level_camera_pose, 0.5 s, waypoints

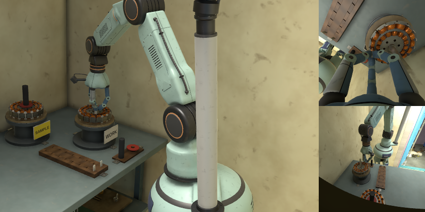R -205 626 1539, 0 100 -1, 30 1 95, 1, tips 0 -7 146, 6 5 145, -10 6 147. Base. Camera 806, 3 37 93, 100 -7 0
R449657635500600499530501595001t500500500i500500500m500500500 B500500500

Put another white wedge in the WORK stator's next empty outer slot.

R449657633504600500530499596000t500507496i494492495
